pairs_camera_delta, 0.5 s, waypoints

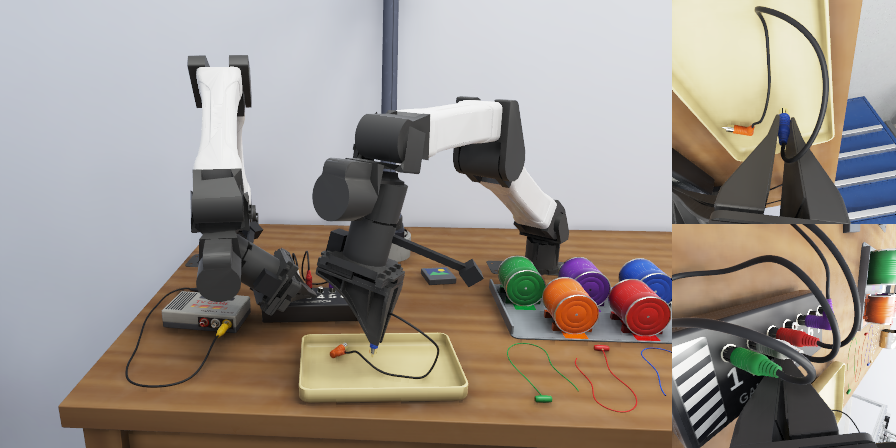R -41 110 937, 77 52 37, 59 -80 -11, 0. L 53 142 745, -24 94 23, -40 12 -91, 10. Camera 426, 0 -95 -30

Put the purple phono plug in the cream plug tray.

L: position x=-11 y=+22 z=+29 rotation rx=+3.5 ry=+0.9 rz=-2.6 grip=+15
